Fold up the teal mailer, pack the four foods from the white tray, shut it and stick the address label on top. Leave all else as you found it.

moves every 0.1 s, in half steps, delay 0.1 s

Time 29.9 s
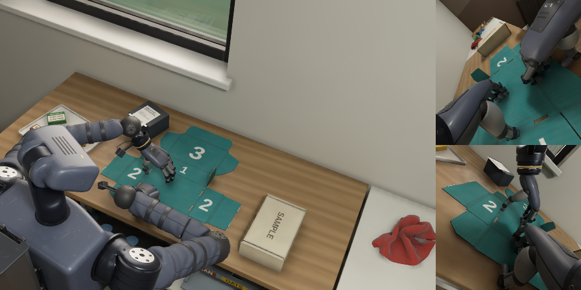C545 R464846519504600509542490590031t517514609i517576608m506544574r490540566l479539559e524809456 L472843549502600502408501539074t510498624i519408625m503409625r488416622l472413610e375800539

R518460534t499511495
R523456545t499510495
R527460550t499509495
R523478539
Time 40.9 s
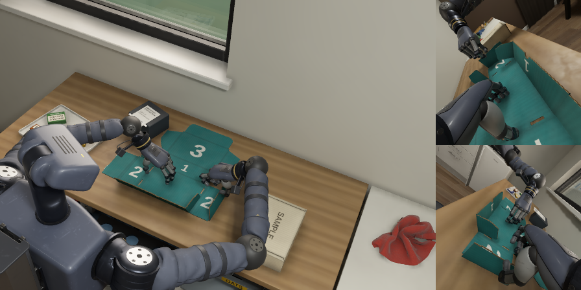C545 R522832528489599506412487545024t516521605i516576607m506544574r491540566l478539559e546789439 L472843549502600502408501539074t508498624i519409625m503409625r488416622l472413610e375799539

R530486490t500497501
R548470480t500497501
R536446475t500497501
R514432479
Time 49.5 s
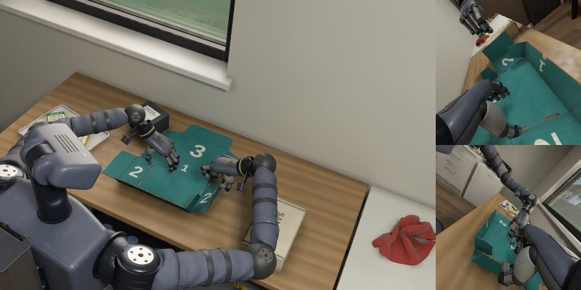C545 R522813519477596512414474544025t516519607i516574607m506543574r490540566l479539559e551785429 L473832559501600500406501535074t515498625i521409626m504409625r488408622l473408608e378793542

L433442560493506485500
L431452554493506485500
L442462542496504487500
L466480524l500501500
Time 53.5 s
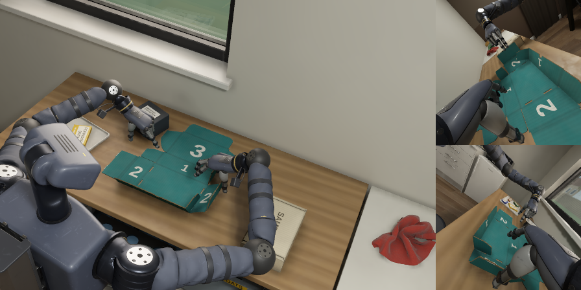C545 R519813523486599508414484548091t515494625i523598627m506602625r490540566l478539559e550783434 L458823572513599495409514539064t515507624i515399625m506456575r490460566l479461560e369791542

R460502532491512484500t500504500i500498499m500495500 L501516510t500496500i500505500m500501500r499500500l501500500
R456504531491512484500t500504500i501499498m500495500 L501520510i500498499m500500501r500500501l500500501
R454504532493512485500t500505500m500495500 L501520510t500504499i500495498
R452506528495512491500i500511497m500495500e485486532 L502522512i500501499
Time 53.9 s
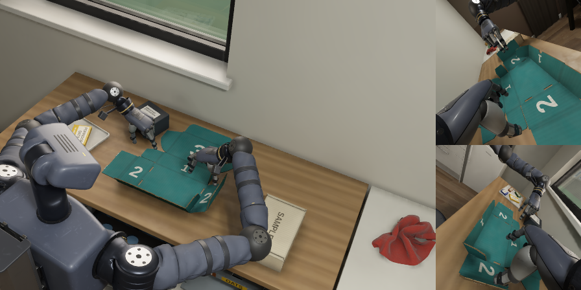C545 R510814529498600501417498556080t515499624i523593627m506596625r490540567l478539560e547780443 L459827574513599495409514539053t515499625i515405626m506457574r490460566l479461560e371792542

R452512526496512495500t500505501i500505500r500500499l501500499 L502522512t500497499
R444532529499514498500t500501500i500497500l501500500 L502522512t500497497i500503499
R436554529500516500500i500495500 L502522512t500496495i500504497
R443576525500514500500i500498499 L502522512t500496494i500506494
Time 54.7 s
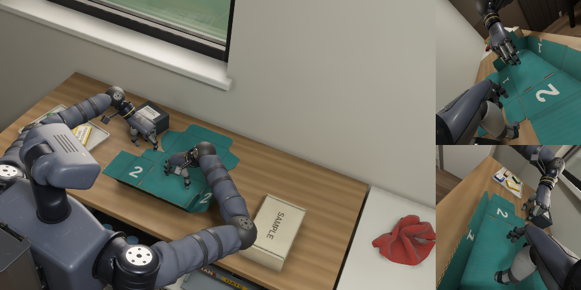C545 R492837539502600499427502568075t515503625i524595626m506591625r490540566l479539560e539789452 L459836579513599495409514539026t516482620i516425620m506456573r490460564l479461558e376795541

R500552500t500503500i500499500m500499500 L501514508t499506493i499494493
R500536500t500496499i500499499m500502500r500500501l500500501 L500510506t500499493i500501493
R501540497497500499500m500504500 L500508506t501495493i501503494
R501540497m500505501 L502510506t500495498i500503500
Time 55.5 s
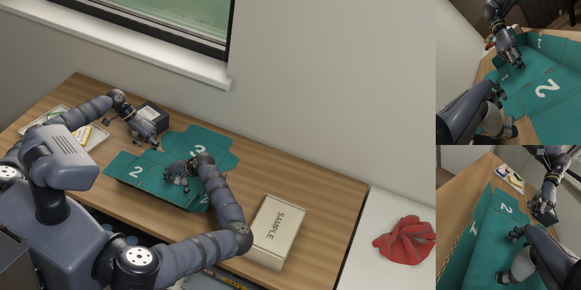C545 R491843540501600501427500568072t514502624i524590625m506588624r490540566l479539560e538792451 L460838580513599495409514539022t516479607i516427608m506457573r490460565l479461559e377796541

Rt501498500i500503500 L502508506r500500501
Rt502498501m500509502 L504532505i499494501e504504499
Rm500509502 L506556504
Rt502497501m500510502 L505550503
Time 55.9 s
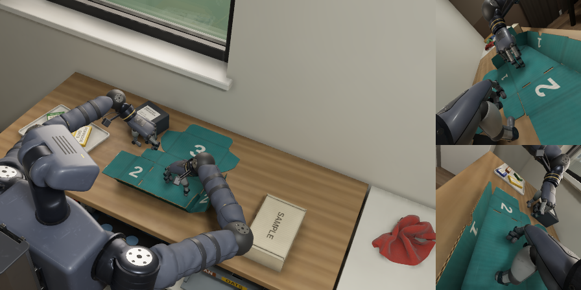C545 R491843540501600501427500568072t514503624i524591625m506590625r490540566l479539560e538792451 L460842580513599495409514539028t516483606i516423608m506457574r490460566l479461559e379797540

Ri500502500 L505528503
Rm500511501 L513510500
Ri500500501m500512502 L518506498
Ri500499500m500513501 L520504496
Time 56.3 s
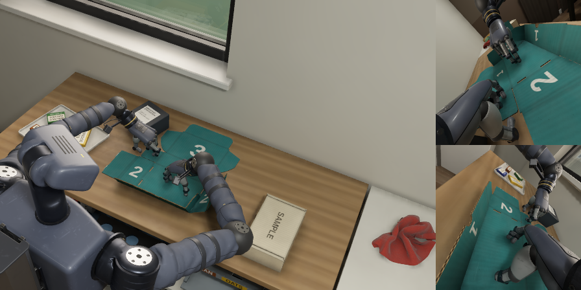C545 R491843540501600501427500568073t515502625i524593625m506589625r490540566l479539560e538792452 L461847580513599495409514539028t516483606i516423608m506457574r490460566l479461559e380799540

Rt501496499i500499500m500508501 L518504498
Rt501503500i500496500m500501501r500500499l500500499 L516504497
Rt501511501i500493501m500497501r500500497l501500497
Rt501513501i500492501 L512504498498502501500
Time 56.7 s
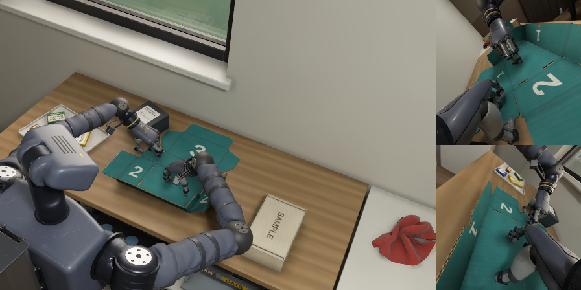C545 R491843540501600501427500568074t514501625i524592625m506588625r490540566l478539559e538792451 L463847579513599496409514539030t516485607i516423608m506457574r490460566l479461559e381799540

Rt501509500i500495500m500499500r500500497l501501497 Lt500497499
R508540493t501508500r500500497
Rt501507500i500496500m500500501r500500497l500500498 L512504498t500496499
Rt501506501i500496501m500501501r500500497l500500498 L512494498
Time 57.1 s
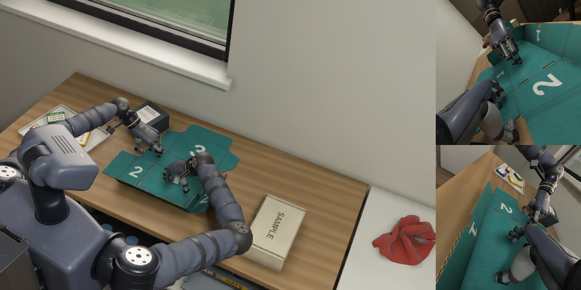C545 R491843540501600501427500568074t514501624i524592625m506588624r490540562l479540556e538792451 L463847579512599495409513539030t516485607i516423608m506457574r490460566l479461559e381798540

R506540494t501505501i500497501r500501498 L514484498t500495498
Rt501504501m500502501 L518468496
Rt501503500i500498500r500501501l500500501 L525458492t499494497
Rm500503501r500500502l500500502 L537454486t499494497
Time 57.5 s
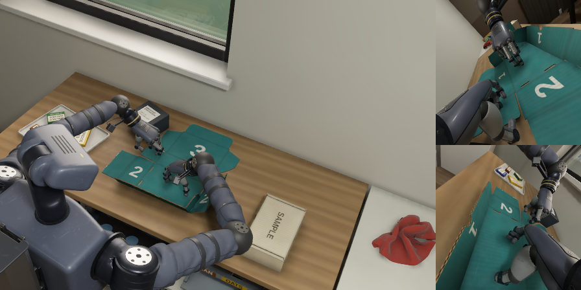C545 R491843540501600501427500568074t515501624i524592625m506588624r490541560l479540554e538792451 L463842579512599495409513539030t517485608i516423608m506457574r490460566l479461559e381796541

Rt500503500r500500503 L548458480
Rl501500502 L556470477
Ri500499501r500500502 L560488476498500501500i500501500e530490501
Rt501502501l500500502 L562508477498494501500t500499500i500503499m500500499r500500499l500500499e529496499
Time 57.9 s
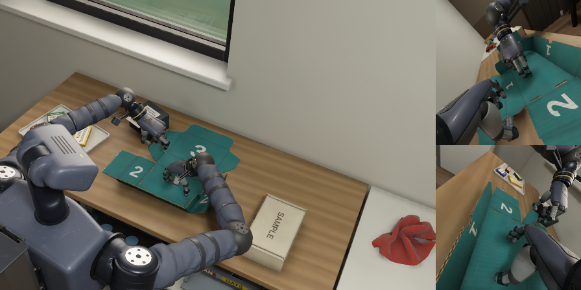C545 R491843540501600501427500569074t514501624i523593625m506588624r490541563l479540557e538792451 L472832575513599495409514539024t516479605i516423608m506457574r490460566l479461559e386793542

Rr500499501 L561524482498488501500t501498501i501506499m500500497r500499498l500500498
L555542488498478501500t501498501i501506498r500500497l501500497
R505540496 L546554493498468501500t500497501i501507499m500500497r500500497
R504540494r500500501 L537556496499464498500t500498500i500502500m500500497r500500498l500499498
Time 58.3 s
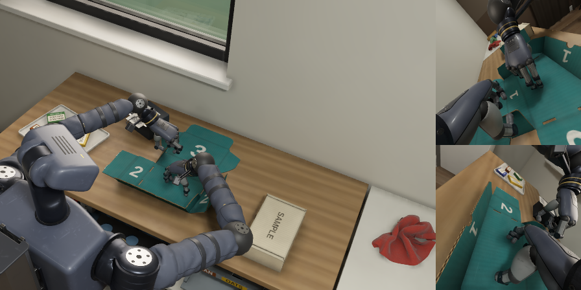C545 R491843540501600501427500569074t515501624i524593625m506589624r490540564l478540558e538792451 L483836571512599496405513528018t517476605i517429606m506457572r490460563l479461557e390795540

Rm500503501 L527556498499468498500t500498500i500501501m500500498r500499499
L515536501499480498500t500498500i500501500r500499499
L507508502500496500500t500505501i500497501m500500505r500499503l500500502
R506540494 L499484504500510500500t500507502
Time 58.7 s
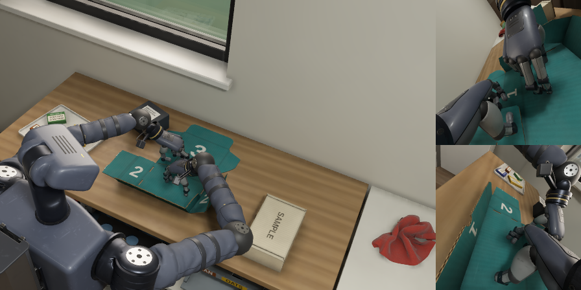C545 R491843540501600501427500569074t515501625i523592625m506588625r490540565l478540558e538792451 L488844570514599499401514510014t517473605i517432606m506457570r490459562l478460556e389799539

L494466506500520500500t500509502i499495501r500500502
L477448512500528500500t500507501i499496501r500501501l500500501
L458434514500534500500t500506500i499496500r500501501
L440436516498532501500t500502500i500497500l501500501
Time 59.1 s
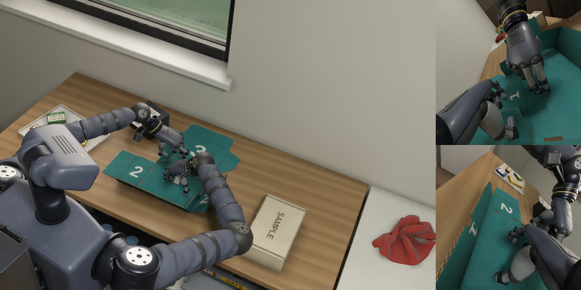C545 R491843540501600501427500568074t515501625i524592625m506588625r490540565l478540558e538792451 L484835570514599497404514525027t517483607i516426608m506456574r490459565l478460558e388794541

L432446512498524501500t499502501i499496501r500500501
L430464498501512504500t499502502i499496502e436480511
L431478481504502507500t499503503i499495504l500501501
L417484464509496510500t499503504i499496505
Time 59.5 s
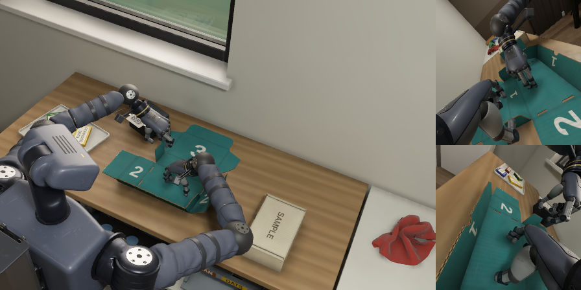C545 R491843540501600501427500568074t515501625i524592625m506588625r490540565l478540558e538792451 L469824570512599497409512539032t516486609i515421609m506456574r490459566l479460559e375790543

L403486454513494513500t500503505i500496506
L408488444515496512500t500503506i500496506
L424492435515496512500t500503505i500497505
L433502423516498511500t500504507i500497506
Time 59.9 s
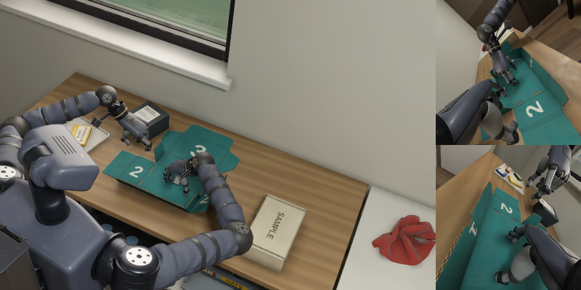C545 R491843540501600501427500568074t515501625i524592625m506588625r490540565l478540558e538792451 L449820559504600508407501537040t515490615i515415617m506456574r490460566l479461560e352788539

L432514415518498511500t500503505i500498504e414476469
L429524414518500511500t500504506i500496506
L431528418518500511500i500498503
L441532429516502510500t500505503i500496502
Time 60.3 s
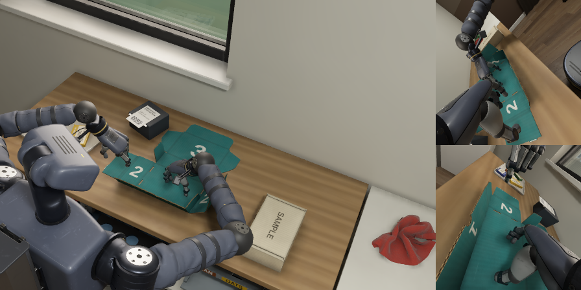C545 R491843540501600501427500568074t515501625i524592625m506588625r490540565l478540558e538792451 L433823542497597523407489534048t515496623i515409625m506456574r490460566l478461560e335783532

L455528445513502506500t501504501
L476518472
L494508494t500501500
hold
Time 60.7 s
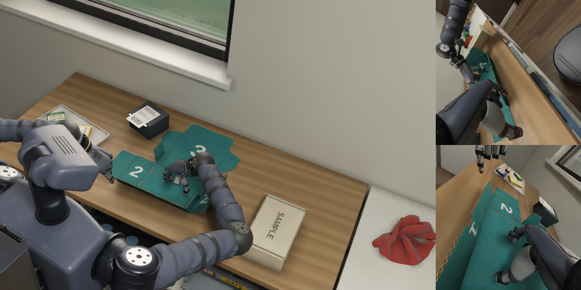C545 R491843540501600501427500568074t515501625i523592625m506588625r490540565l478540558e538792451 L425827532494595531407483534053t516500625i515406625m506456574r490460566l479461560e328782528

hold
hold
hold
L504504507
L505506509
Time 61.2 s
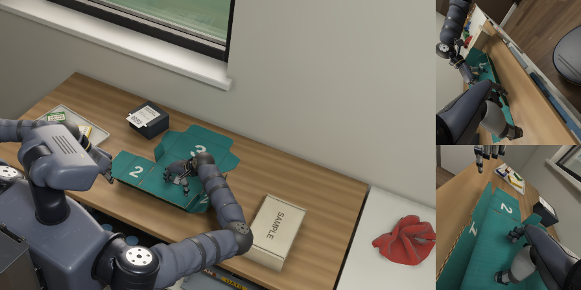C545 R491843540501600501427500568074t515501625i524592625m506588625r490540565l478540558e538792451 L425827532493595530408483534053t515500625i515406625m506456574r490460566l479461560e328782528

hold
hold
hold
L511544520501500504500
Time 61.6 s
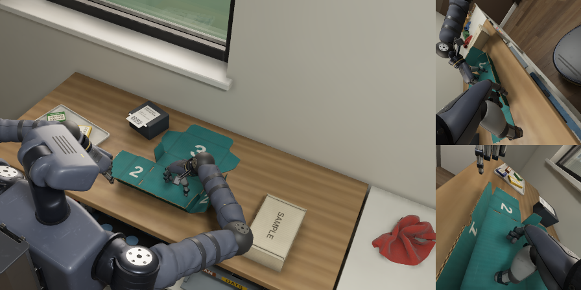C545 R491843540501600501427500568074t515501625i524592625m506588625r490540565l478540558e538792451 L425827532493595530408483534053t515500625i515406625m506456574r490460566l479461560e329782528

L520582535502502506500
L524576549502502506500
L523542556
L524504560
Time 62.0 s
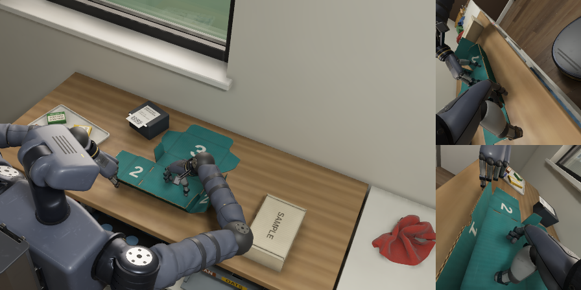C545 R491843540501600501427500568074t515501625i524592625m506588625r490540565l478540558e538792451 L429840541490594531408479535053t515500625i515406625m506457574r490460566l479461560e334788530

L530482560
L545476555
Rt500502500 L557480544496500501500
L565484525491498505500
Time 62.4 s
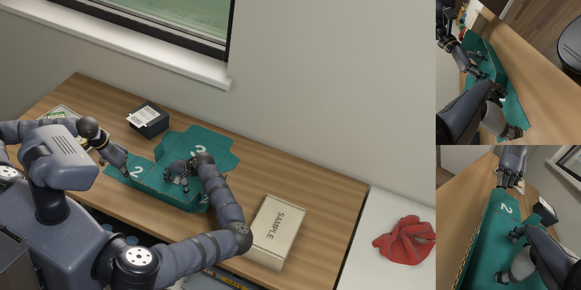C545 R491843540501600501427500568074t515501624i524592625m506588625r490540565l478540558e538792451 L437836551490595531409479535053t515500625i515407626m506457574r490460566l479461560e344790535

L570490507485496507500e578502531
L570496488479494507500
L563500473477494508500
L546506453478494509500
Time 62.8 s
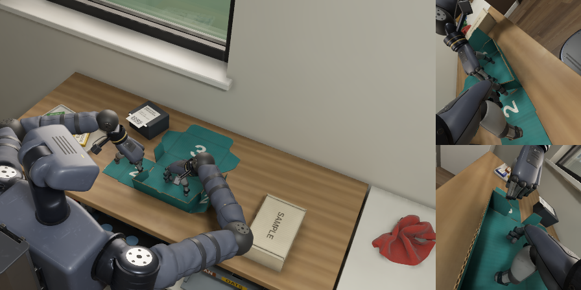C545 R491843540500600501427499568074t515501624i524593625m506588625r490540565l478540558e538792451 L451834548485597517408479534053t515500625i515407626m506456574r490460566l479461560e360791541

L530512444482496508500
L517514456489498504500
L508514480494498502500
L508506510i501499500
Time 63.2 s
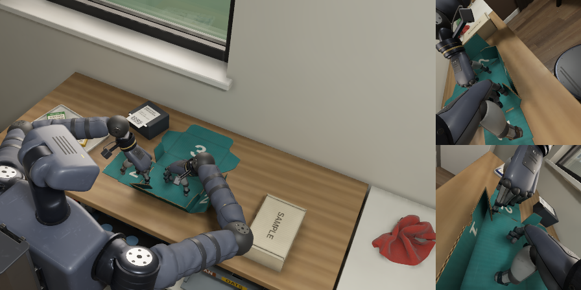C545 R491843540501600501427500568074t515501624i524593625m506588625r490540565l478540558e538792451 L454836538481598508408479534053t515500625i514407626m506456574r490460566l479461560e365793541

L506498538500500500500i501499499
L488486561508502497500
L471476573513504494500t499498500i500502500
L467450568503504491500t500494500i500508501m500500499
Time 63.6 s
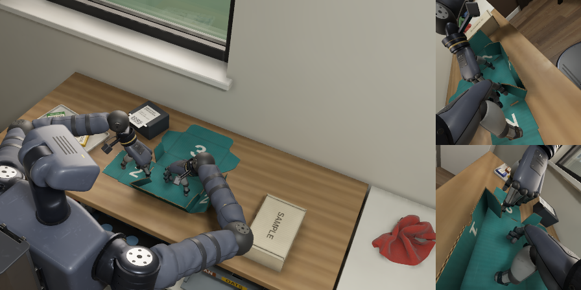C545 R491843540501600501427500568074t515501624i524593625m506588625r490540565l478540558e538792451 L452833549483598513408479534053t515500625i515407625m506456574r490460566l479461560e363791541

L474432555489502487500t500484500i500517501m500500497r500500497l501500498
L481442544482502483500t501472498i502529498l501500497
L483468539480502479500t500502498i500499492m500500501r500500501l500500501
L480496534484502478500t500508492l500500502
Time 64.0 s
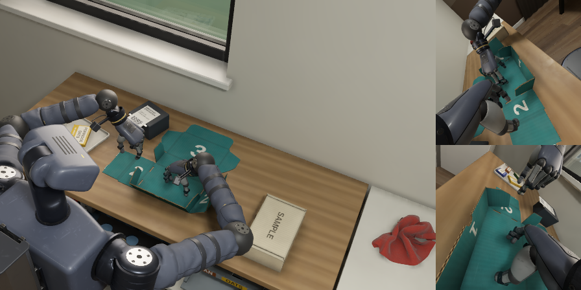C545 R491843540501600501427499569074t515501624i524593625m506589625r490540565l478540558e538792451 L447821558496600503407495537022t516480624i516430623m506457572r490460564l479461558e357788541

L476516531489504478500t500505499i499491501m500500501r500500501l500500501
L471526528492504482500t499506499i499495499m500500501r500500501l500500501
L469528527492502484500t500501495i500501492e468510485
L465536528494502489500t500497486i500500492
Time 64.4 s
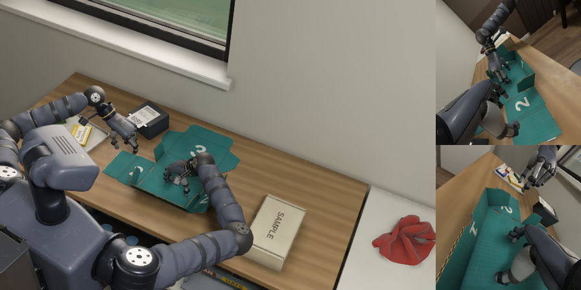C545 R491843540500600501427499568074t515501624i524593625m506588625r490540565l478540558e538792451 L441824563510599496409511539038t515490620i515418618m506457574r490460566l479461560e350791537

L464544533496502495500t501493486i500502492
L468566536t500497492i501504493
L474578536t500498497i501504495
L485558524t500494499i501506499m500500499r500500498l500500498
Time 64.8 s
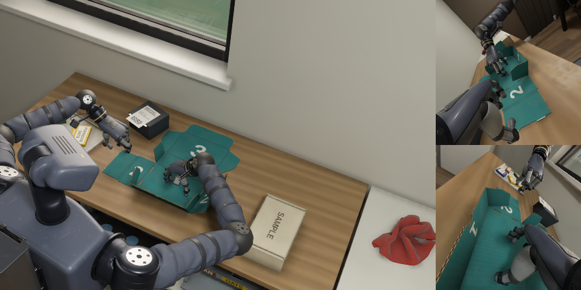C545 R491843540501600501427500569074t515501624i524593625m506588625r490540565l478540558e538792451 L434836569513599495409514540030t516484607i516422608m506457574r490460567l479461560e348795535

L497524509500500500500t500499500i500501500m501500500r500500499l500500499
Lt500501500m500500501
Lm500500501r500500501
L504508505
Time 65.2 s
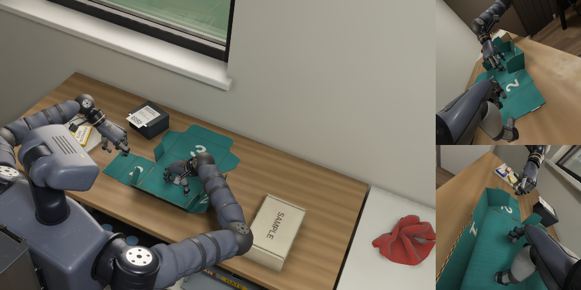C545 R491843540500600501427499569074t515501624i524593625m506588625r490540565l478540558e538792451 L433839570513599495409514540028t516483607i516423608m506457575r490460566l478461559e348796535

L504534505
L505558503
L505550503
L505526503
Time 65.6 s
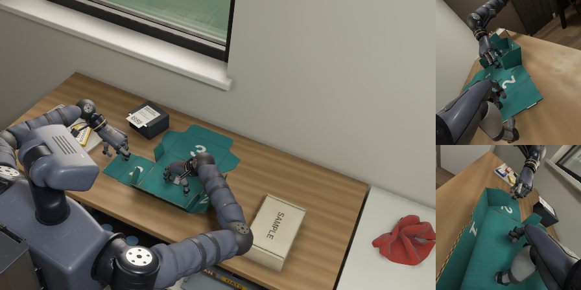C545 R491843540500600501427499568074t515501624i524593625m506588625r490540565l478540558e538792451 L434847570513599495409514540028t516483607i516423608m506457575r490460566l478461559e349799534

L511510501
L518506496
L522506495
L520506496
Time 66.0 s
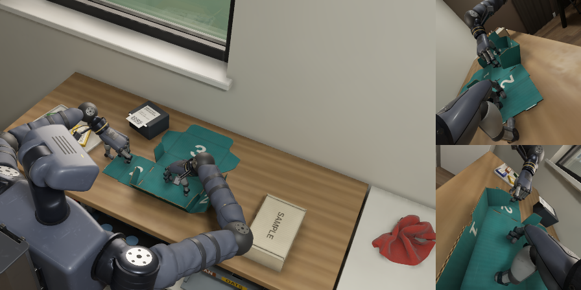C545 R491843540500600501427499569074t515501624i524593625m506588625r490540565l478540558e538792451 L436847569513599495409514540029t516484607i516423608m506457575r490460566l478461559e350800534

L514506498
Lt500498499
Lt500497499
Lt500496499
L510504499t500496499
L510496499t500495498e501492504
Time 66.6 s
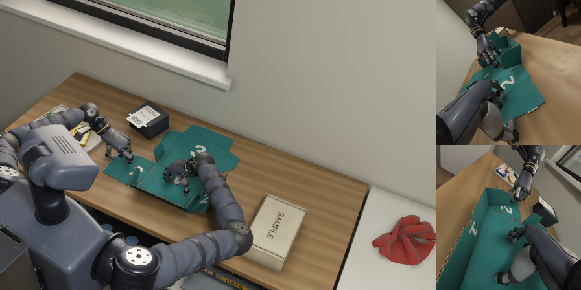C545 R491843540500600501427499569074t515501624i523592625m506588625r490540565l478540558e538792451 L437847568512599495409513539030t516485607i516423608m506457575r490460566l478461559e350800534

L512486498
L516470497
L523462492t499495497
L534456487t500494497
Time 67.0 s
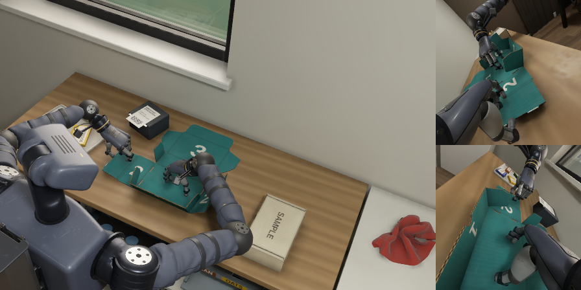C545 R491843540500600501427499569074t515501624i523592625m506588625r490540565l478540558e538792451 L437842568512599495409513539030t516485608i516423608m506457575r490460566l478461559e350797535

L543456484
L554466478t499494497
L558478477
L561494476
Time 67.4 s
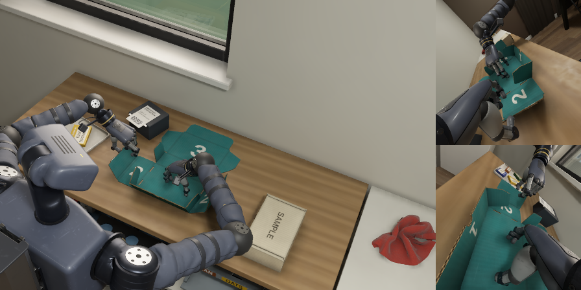C545 R491843540500600501427499569074t514501624i523593625m506588625r490540565l478540558e538792451 L446832564513599495409514540024t516479605i516423608m506457575r490460566l478461559e354795537

L558502479t500501500
L536500488
L505492503t500502501
R504540494 L472482518t500502501e477482501
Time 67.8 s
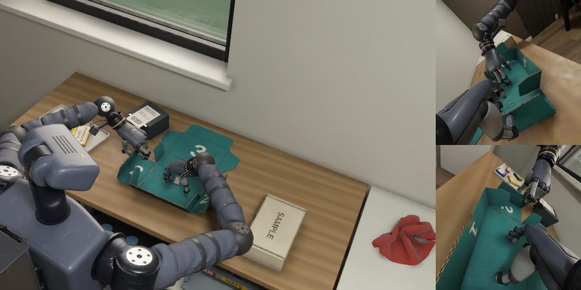C545 R491843540500600501427499569074t515501624i524593625m506589625r490540565l478540558e538792451 L452831561513599495409514540025t516480605i516423608m506457575r490460566l478461559e358796538

L454468526t500502501
L461446515t500502500
L478432497
L492454494t500501500
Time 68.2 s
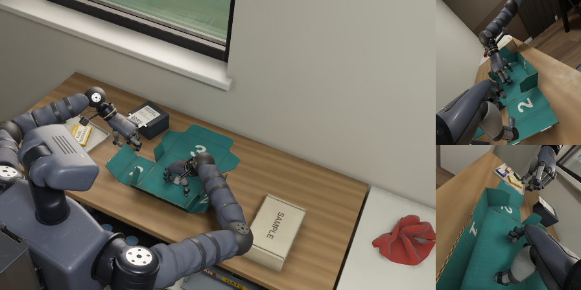C545 R491843540500600501427499569074t515501624i524592625m506588625r490540565l478540558e538792451 L444820562513599495409514540027t516482606i516423608m506457575r490460566l478461559e352791538

L500486500
hold
hold
L502504506
hold
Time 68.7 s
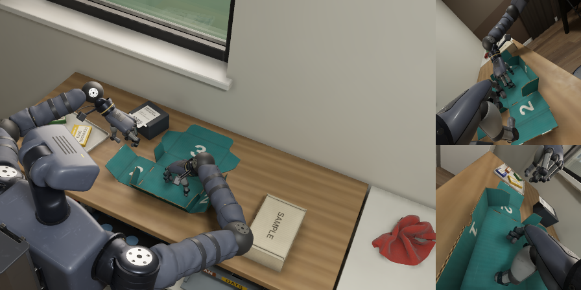C545 R491843540500600501427499569074t515501624i523592625m506588625r490540565l478540558e538792451 L444818562513599495409514540028t516483606i516423608m506457575r490460566l478461559e352790538

hold
L502506506
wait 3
Lt500501501i500498501
Lt501510509i500486505m499496511r500501505l501500502
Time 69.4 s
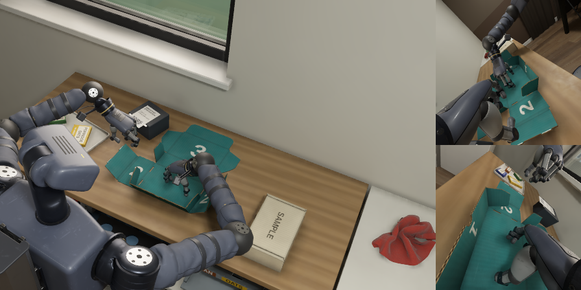C545 R491843540500600501427499569074t515501624i523592625m506588625r490540565l478540558e538792451 L444818562513599495409514540028t516483607i516423608m506457575r490460566l478461559e352790538

Lt502525513i501466505m498475533r498491529l501500517
Lt500539506i504457499m498436537r496456547l497480540
Lt498541491i505465493m499423519r496421534l492439538
Lt497528488i504481493m500445500r499428509l490420508
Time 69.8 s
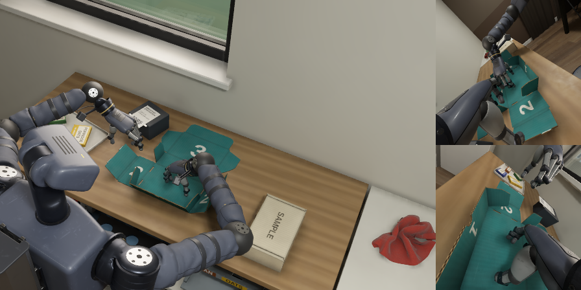C545 R491843540500600501427499569074t515501624i523592625m506588625r490540565l478540558e538792451 L444818562513599495409514540096t517522616i519377610m504397616r486417616l475438602e352790538

Lt499514491i502493497m500476494r502460493l494440485
Lm500490495r502483493l499476484
Lt500502497r500490494l500491491
L501502496501486502500t500500499i500501501m500498499r500494497
